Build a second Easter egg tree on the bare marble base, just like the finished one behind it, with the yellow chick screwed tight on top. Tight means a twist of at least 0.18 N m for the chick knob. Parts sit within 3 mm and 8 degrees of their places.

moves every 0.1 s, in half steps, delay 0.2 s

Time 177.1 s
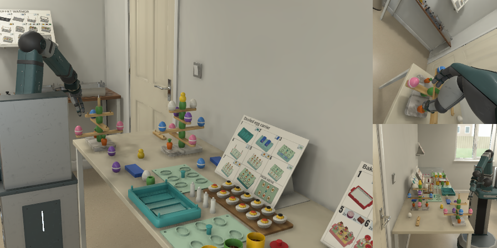C516 R369636767522597503488500599049t515515625i521579626m504579626e352542661

B500500446
B500500437
R500500500 B500500432
R502500500 B500500430
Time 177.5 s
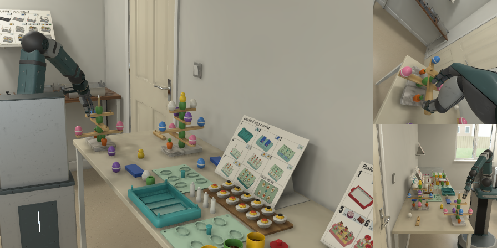C516 R384636764523597501498500600049t515515625i521579626m504579626e355542661

B500500432
B500500440
B500500451
R498500500 B500500466
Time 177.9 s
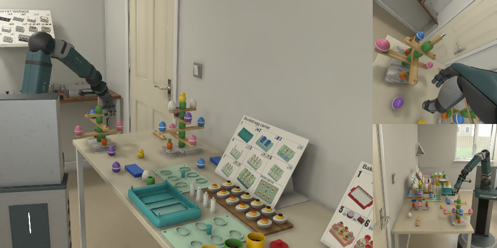C516 R411636756522597496519500598049t515515625i521579626m504579626e362542660

B500500482
B501500491
R498498500 B504500487
B507500474
